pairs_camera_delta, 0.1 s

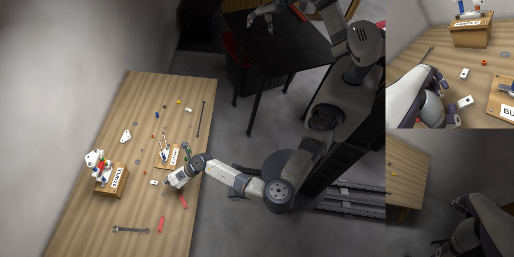R 326 -487 1206, 4 56 83, -85 -42 33, 96, tips 15 -12 123, 21 106 124, 4 106 125, -13 107 122, -28 104 102. L -92 236 1164, -19 33 93, 82 -46 33, 18, tips 17 -24 106, 17 -70 107, 6 -44 74, -10 -40 66, -21 -39 59. Base. Camera 1157, -4 -56 -83

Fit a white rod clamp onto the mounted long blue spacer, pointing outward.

R: position x=-1 y=+0 z=+0 | L: position x=-2 y=+5 z=+10 rotation rx=-0.1 ry=-0.2 rz=-0.2 grip=+1 thumb thumb_x=+0 thumb_y=+0 thumb_z=+0 index index_x=+0 index_y=-1 index_z=+0 middle middle_x=+0 middle_y=+0 middle_z=-1 ring ring_x=+0 ring_y=+0 ring_z=-1 little little_x=+0 little_y=+0 little_z=-1 | base forward=+0 left=+0 turn_left=+0.0
